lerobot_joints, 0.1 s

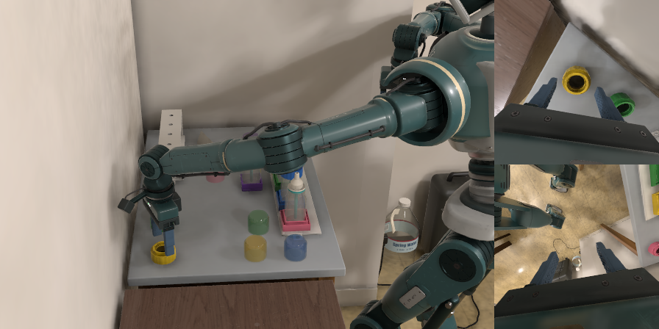R joints 84 29 -82 137 -90 97 163, 263 -72 192, 1 1 -100, 83 56 1, 72. L joints 76 70 -98 55 -82 70 -126, 442 606 48, 0 0 -100, 94 -34 0, 72. Torso joints 411. Base. Camera -527 1349 962, 59 -63 -51, -73 -69 0
{"right_j1.pos": 84.4, "right_j2.pos": 29.4, "right_j3.pos": -81.7, "right_j4.pos": 136.6, "right_j5.pos": -89.8, "right_j6.pos": 97.2, "right_j7.pos": 163.0, "right_grip.pos": 66, "left_j1.pos": 76.3, "left_j2.pos": 69.6, "left_j3.pos": -97.5, "left_j4.pos": 55.3, "left_j5.pos": -81.8, "left_j6.pos": 70.4, "left_j7.pos": -125.5, "left_grip.pos": 65, "t1.pos": 410.7, "forward.pos": 0.0, "left.pos": 0.0, "turn_left.pos": 0.0}

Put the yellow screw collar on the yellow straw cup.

{"right_j1.pos": 84.4, "right_j2.pos": 29.4, "right_j3.pos": -81.7, "right_j4.pos": 136.6, "right_j5.pos": -89.8, "right_j6.pos": 97.2, "right_j7.pos": 163.0, "right_grip.pos": 66, "left_j1.pos": 73.6, "left_j2.pos": 67.6, "left_j3.pos": -97.4, "left_j4.pos": 52.0, "left_j5.pos": -80.4, "left_j6.pos": 68.3, "left_j7.pos": -127.3, "left_grip.pos": 65, "t1.pos": 410.7, "forward.pos": 0.0, "left.pos": 0.0, "turn_left.pos": 0.0}
